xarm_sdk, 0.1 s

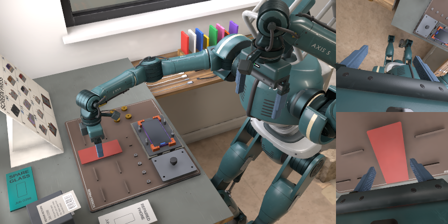R 618 -288 52, 0 0 -100, 19 98 0, 84. L 347 177 436, 0 0 -100, 0 -100 0, 110. Base. Camera 879 600 936, -42 -65 -64, -83 55 -2
right.set_servo_cartesian([618.3, -288.3, 52.1, -179.9, 0.1, 169.2])
right.set_gripper_position(647)
left.set_servo_cartesian([347.5, 176.8, 436.1, 180.0, 0.0, 0.1])
left.set_gripper_position(850)
base.move(0.0, 0.0, 0.0)

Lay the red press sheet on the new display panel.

right.set_servo_cartesian([618.7, -287.5, 48.1, -179.9, 0.2, 169.4])
left.set_servo_cartesian([347.6, 176.9, 436.0, 180.0, 0.0, 0.1])
base.move(0.1, 0.0, 0.0)
